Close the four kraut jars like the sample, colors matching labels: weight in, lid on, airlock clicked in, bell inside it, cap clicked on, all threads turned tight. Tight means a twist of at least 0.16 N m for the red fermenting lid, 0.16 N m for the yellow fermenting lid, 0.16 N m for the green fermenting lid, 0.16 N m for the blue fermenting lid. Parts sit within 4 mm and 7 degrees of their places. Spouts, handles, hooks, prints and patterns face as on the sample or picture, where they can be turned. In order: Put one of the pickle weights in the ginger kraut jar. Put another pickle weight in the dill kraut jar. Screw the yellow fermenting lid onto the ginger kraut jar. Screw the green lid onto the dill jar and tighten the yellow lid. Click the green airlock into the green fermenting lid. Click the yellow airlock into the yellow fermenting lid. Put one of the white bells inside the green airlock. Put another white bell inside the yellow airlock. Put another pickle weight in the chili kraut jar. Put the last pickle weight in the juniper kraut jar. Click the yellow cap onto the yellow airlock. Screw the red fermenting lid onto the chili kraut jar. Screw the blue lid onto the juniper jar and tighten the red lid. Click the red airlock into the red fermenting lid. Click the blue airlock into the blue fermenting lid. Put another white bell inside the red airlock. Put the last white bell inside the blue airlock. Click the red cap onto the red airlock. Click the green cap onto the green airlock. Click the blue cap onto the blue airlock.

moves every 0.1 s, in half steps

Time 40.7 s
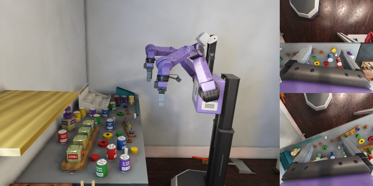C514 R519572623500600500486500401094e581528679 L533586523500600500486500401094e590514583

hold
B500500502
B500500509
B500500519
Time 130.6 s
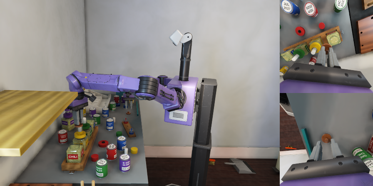C514 R479642654500600500401500486031e552587696 L426603478500600501450501413013e509548462

L476578427497498500500
L487580460
L495566480
L499538493
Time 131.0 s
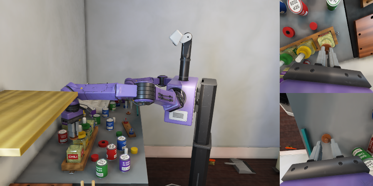C514 R479642654500600500401500486031e552587696 L424616471501600500451501413013e507554461

L501518499
hold
hold
hold
R500510500 L500512500
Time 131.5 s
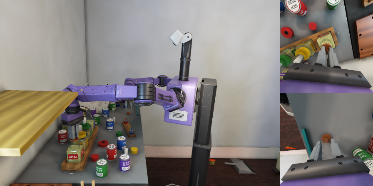C514 R479642654500600500401500486031e552587696 L424617471500600500451500413013e507554461

R499520501 L501526501
R500534503 L501536501
R499540501 L500538500
R500536500e500520497 L500536500
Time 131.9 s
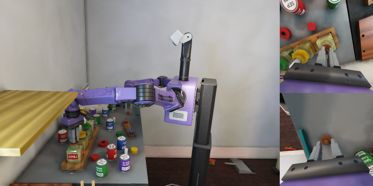C514 R479648654500600500401500486031e552588695 L424623471501600500451500413013e506556460

R500528500e500520497 L500534500
R501516501 L500532500
R501508501 L500528500
hold
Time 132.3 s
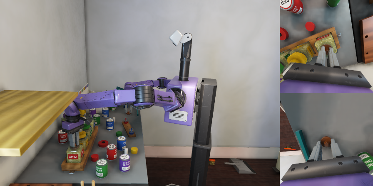C514 R479651655500600500401500486031e553591695 L424628471500600500451500413013e506558460

R500500500
hold
R500500500499500499478 L500500500499500501510
L500500500500500500503
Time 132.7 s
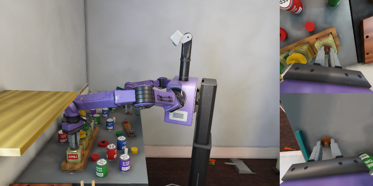C514 R479651655500600500401500486015e552591695 L424629471500600500451500413018e506558460

hold
hold
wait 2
R500490500 L500486500
R500478500 L501468501
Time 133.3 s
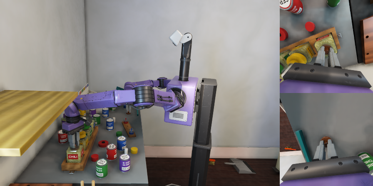C514 R479650655501600500401501486013e552591695 L424628471501600500451500413016e505558460

R500462500 L512440508
R501448501 L531420515e533488480
R501432501 L560414529e554500464
R500420500 L582418541e564532449
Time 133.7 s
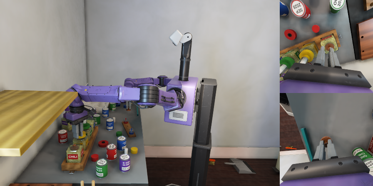C514 R479641655500600500401500486013e552587696 L430615474500600500451500413016e510556457

R501418499 L596426550e557576444
R501424499 L596434550e539606453
R500442500 L578448540e524594470
R500460500 L556462525
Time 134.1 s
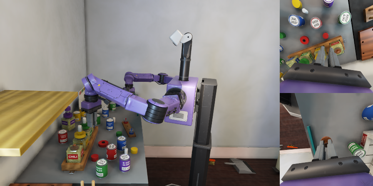C514 R479629655500600500401500486013e552581696 L445604482499600500451500413016e519570449

R500478500 L532478514
hold
L507496502500500500500
hold
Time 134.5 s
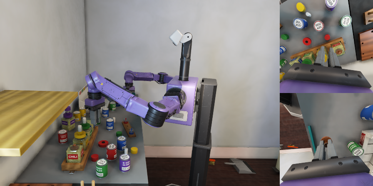C514 R479627655500600500401500486013e552580696 L448602483499600500451500413016e519574448

hold
hold
L500500500 B501500504
B502500514
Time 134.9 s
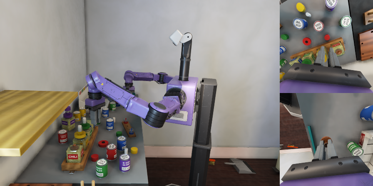C514 R478627654500600500401500485013e551580696 L448602482499600500451500413016e520574448

B505500530
R497500497 L500502497 B507500545
L500502494 B509500558
B510501566
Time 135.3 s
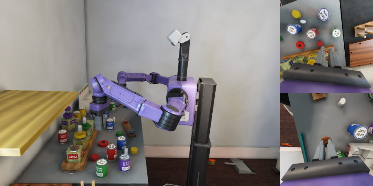C514 R464627639501600500404500471013e533580691 L459602464500600500464500407016e532575442

B511501571
B511501571
B511501568
R500500500 B510501561
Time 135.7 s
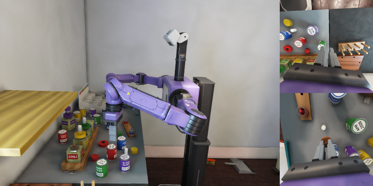C514 R447627613501600500412501452013e503580679 L479602441499600500485500401016e555575435

B509500552
B507500539
B504500525
R501498504 L500498503
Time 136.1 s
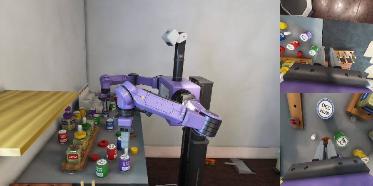C514 R440627598501600500418501443013e487580668 L490603431499600500495500400016e569575433

R503498506 L498498504
hold
hold
hold
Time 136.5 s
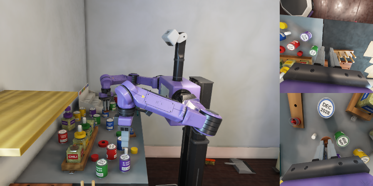C514 R441627600501600500418500443013e488580669 L489602432499600500495500400016e569574433

hold
hold
hold
R497486494 L501508516500498500540
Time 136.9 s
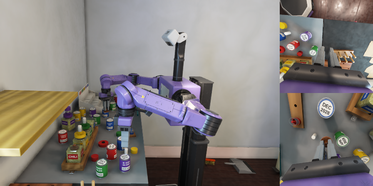C514 R441627600501600500418500443013e488580669 L489602432499600500495500400016e569574433

R494474484 L503518533500498500540
R483464461 L506532557501496499537
R473462438 L508542580501494499500
R462466415500500503500 L511554597501490499500
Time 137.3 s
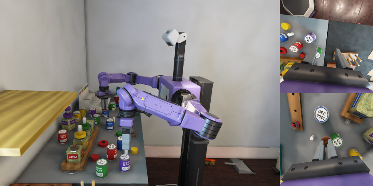C514 R438621593501600500418501443013e484577663 L490608442500600500498500400058e570578433

R456470402 L512558607500488500500
R453474394 L513562611500488500500
R452476392 L513562614500488500500
R452478389 L513562617503486500500
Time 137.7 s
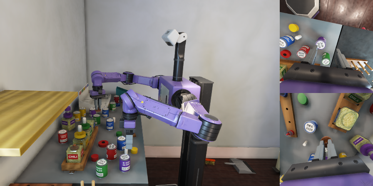C514 R430617575500600500418501443013e477573646 L492618461500600499505499400058e570580433

R452478392 L513562617503486500500e480460499
R454482398 L513562617503486500500e465464500
R460490407 L511562615501488501500e452456504
R469504431 L511562618501488501500e435448509
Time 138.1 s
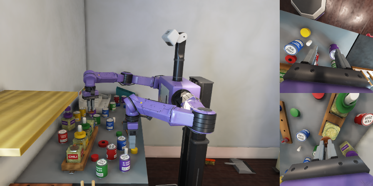C514 R422614558500600500418500443013e475570624 L494629480500600499513499401058e565572433

R480514455 L511562618501488501500e422436515
R489516480 L511560612503490500500
L510554602503490500500
L508544582
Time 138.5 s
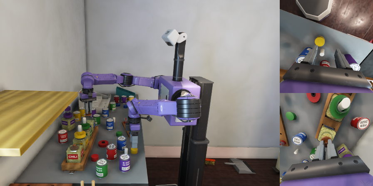C514 R420616554500600500417500443013e476571616 L496639498501600499519499402058e550561436

L506530560
L504518534501498501500
hold
hold
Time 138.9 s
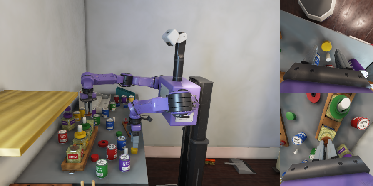C514 R420616554499600500418500443013e476571616 L497642504500600499521499402058e542557440

hold
hold
R500512500 L500512500
R497526500 L499526499
R497538500500500497500 L499542499
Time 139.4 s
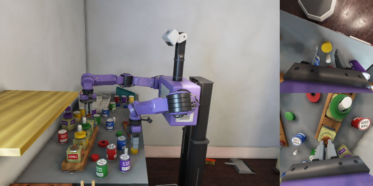C514 R420619554500600500418500443013e476572616 L497645504500600500521500402058e542558440

R497542500 L499552499e483522497
R500540500 L500548500
R501536499 L500538500
R503532500e498526504 L500522500
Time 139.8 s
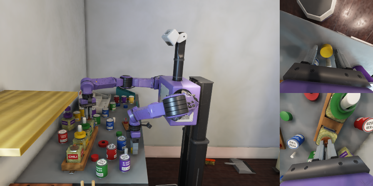C514 R420626554501600500418501443013e475575616 L497652504500600500521500402058e538561440

R501528501
hold
R500508500
R500502500
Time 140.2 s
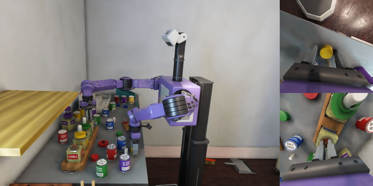C514 R420629554501600500418501443013e475578616 L497653504500600500521500402058e538562440

R500500500500500500510 L500498500500500500471
R500500500500500500503
hold
hold
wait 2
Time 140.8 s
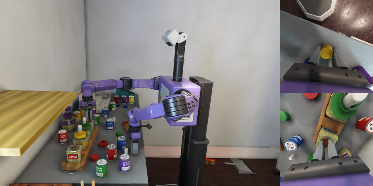C514 R420629554501600500418501443016e475579616 L497653504500600500521500402039e538562440

R500488500 L500484500
R501474501 L500464500
R501456507 L500432500
R502446517 L496404501
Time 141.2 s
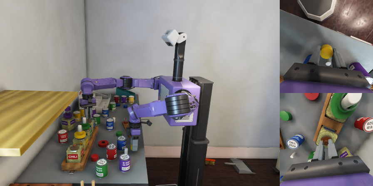C514 R420624554501600500418500443016e475577616 L497646504500600500521500402039e540560440

R505450547 L480384499
R510462575 L460376499e517456509
R512480604500500500500 L434384496
R513492617 L411396495
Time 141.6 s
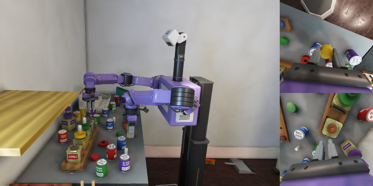C514 R422618567500600500418500443016e475573628 L489626503500600500521500402039e544553441

R515498622 L391414495
R515500622 L379430493e440464544
R517500624 L369446491e430476548
R517500624 L365456489501500501500e425486551
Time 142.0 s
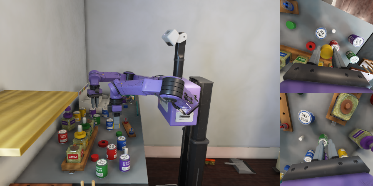C514 R424618588500600500418500443016e478573648 L469614502501600500521500402039e535546449

R517500624e540508599 L362464489e421490559
R515502622 L362466489e420498564
R515502622 L360466491e418506571
R515500622 L362466489e416514578
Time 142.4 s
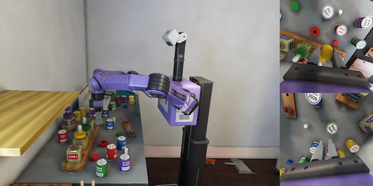C514 R427618608500600500418500443016e485574665 L445608500501600501521500402039e521545460

R515500617 L365470489e416524586
R515500604 L374478488e419534589
R511500582 L403494492
R508500558 L434510493
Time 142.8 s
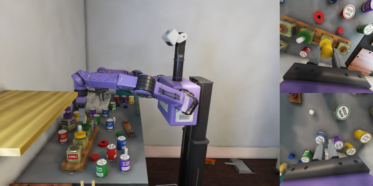C514 R429618625500600500418500443016e494575676 L425604499501600501521500402039e507549474

R506500533 L466516496
hold
hold
hold
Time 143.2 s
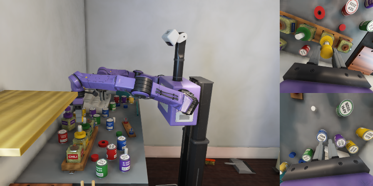C514 R430618628500600500418500443016e496574678 L423606499500600500521500402039e504552478

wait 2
L499516499
L499530499
L501544499
L501548499
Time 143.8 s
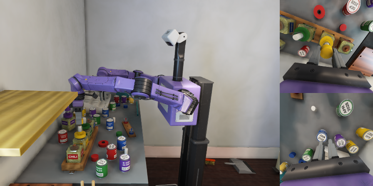C514 R430618628501600500418500443016e496574678 L422610499500600500521500402039e504553477

L501544499
L500538500
L500532500
L500532500
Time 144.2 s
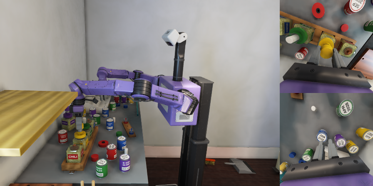C514 R430618628500600500418500443016e496574678 L423616499500600500521500402039e503555476

L500526500
L500524500
L500510500
L500498500e500504497
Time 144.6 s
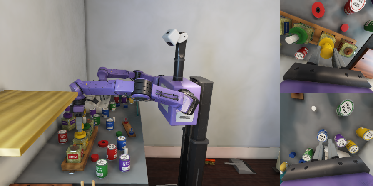C514 R430618628500600500418500443016e496574678 L423616499499600500521500402039e503555477

L500494500
hold
L500494500
hold
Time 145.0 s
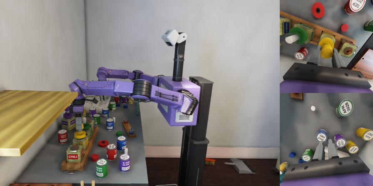C514 R429618628501600500418500443016e496575678 L423616499500600500521500402039e503555476

hold
hold
L500498500500500500510
L499500499500500500512
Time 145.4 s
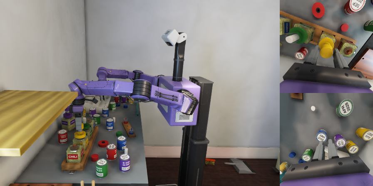C514 R430618628501600500418500443016e496575678 L422616499500600500521500402051e503555476

hold
R500500503500500500540 L500502500
R504504516500504500540 L500488500
R509508536500510500540 L501470501
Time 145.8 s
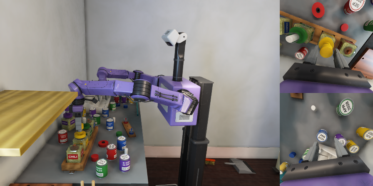C514 R430618629501600500417500444056e496575679 L422615498500600500521500402051e503555477

R517514566500520500526 L506450503
R523520593500528500500 L510442507
R528524613500538500500 L528450521
R531526621500544500500 L547468539500500500527e528466477
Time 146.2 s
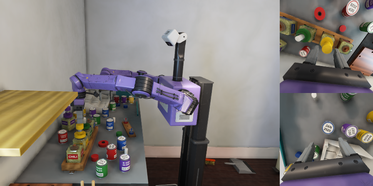C514 R434622645500600500409500459078e504576686 L425607500500600500521500402051e505551477

R531528624500548500500 L569490556e538464465
R532528626500550500500 L584510567500500500500e538468465
R531528627500554500500 L589530570e535474467
R532528629501554499500 L588546571e528482474
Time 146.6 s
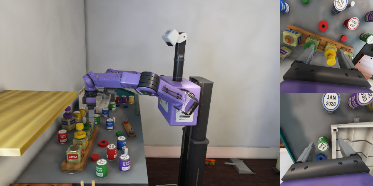C514 R439627666500600499401500489078e517578693 L438609511500600500521500402078e511545471

R531528627501554499500 L578566564e515496481
R531528627503554500500 L566584553e503508486
R531530627503552500500 L547602536e492524491
R529534623501550501500 L528612521e482536495
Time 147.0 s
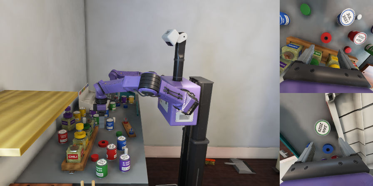C514 R444632688500600500402500520078e527579697 L449623520500600500521500402078e512546469

R528544613500544500500 L514612509e477542499
R525550600500538500500 L506606503e477540502
R517552571501528499500 L501584501e480536502
R511546541500518500500 L500560500e486528502
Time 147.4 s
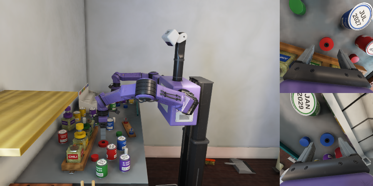C514 R448640704501600500409501541078e531580698 L450640521500600500521500402078e508553469

R505530517501510501500 L500532500
hold
L501504499
R500500500500500500500
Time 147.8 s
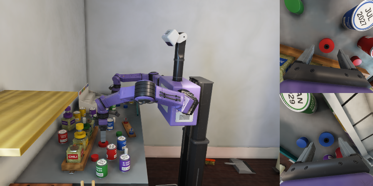C514 R449643705500600500410500543078e532580698 L450643521500600500521500402078e507555469

hold
hold
hold
R501510499 L500512500
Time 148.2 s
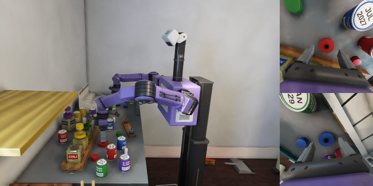C514 R448643705500600500410500543078e532580698 L450643521500600500521500402078e508555469

R503524500 L500524500
R503542500 L501542499
R501550501 L501550499
R501546501 L501548499
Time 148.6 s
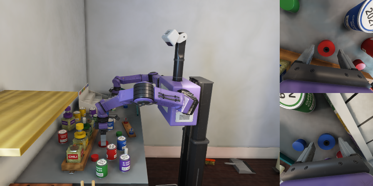C514 R449650706500600500410500543078e531580698 L450650520500600500521500402078e506557470

R500536500 L500536500e492524500
L500520500e496514498
R500510500
hold
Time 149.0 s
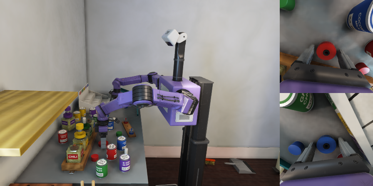C514 R449653706500600500410500543078e530581698 L450653520500600500521500402078e505560470

R501500501500500500471 L500500500500500500471
hold
L500500500
hold
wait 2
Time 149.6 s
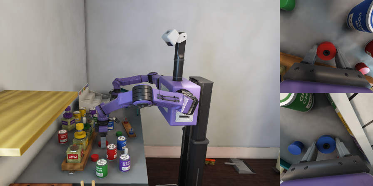C514 R449653706500600500410500543059e531581698 L450653521500600500521500402059e505560470

R500490500 L500484500
R500478497500498500500 L500466500
R499458496500492500500 L500436500
R499442490500486500500 L501410501e522460491
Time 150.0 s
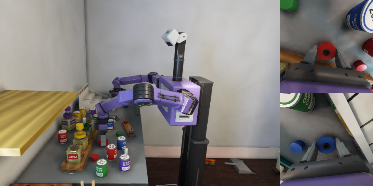C514 R449650706500600500409500542059e531580698 L450649521500600500521500402059e506557470

R497426479500478500500 L503388500e527452491
R494418464501472499500 L500374497500494500500e531446493
R489416447500466500500 L496368490500472500500e533440500
R487422433500462500500 L488370478500448500500e534436507
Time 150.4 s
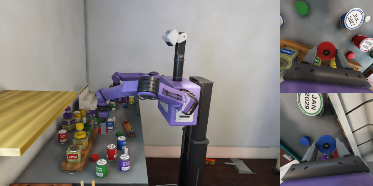C514 R448637700500600500404500528059e532580698 L450628520499600500526500403059e511548468

R483434420500458500500 L479384457500426497500e532442508
R482442413500456500500 L468400439500412497500e528452510
R481452406499456499500 L460422422500406500500e521464508
R480460402499456499500 L454442412500404500500e514476509
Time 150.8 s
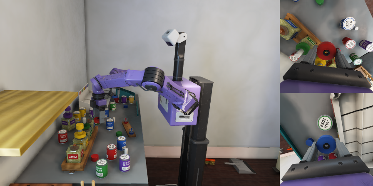C514 R445627686500600500400500503059e528578697 L445610511500600500567500426059e516539470

R478466400500458500500 L450460405500406500500e504486510
R478468400500458500500 L450472402500406500500e495496513
R480470399500460500500 L448484400500406500500e488504514
R481472400499462499500 L447492399499404501500e481512515
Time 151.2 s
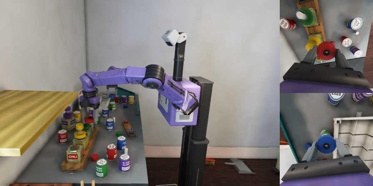C514 R441621669500600500403500478059e520578695 L437605495501600501596500473059e516538471

R481474409500468500500 L444504396499404501500e471524513
R485478422500472500500 L446518395497406500500
R487484439500480500500 L451542406499412501500
R492488456500488500500 L460562422499422501500
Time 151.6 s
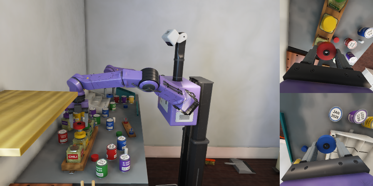C514 R438617655500600501408500461059e513576691 L427607478501600500596499529059e511543474

R497494476499494499500 L475568450499440501500
L487558474499460501500
L495536491500478500500
L499516499
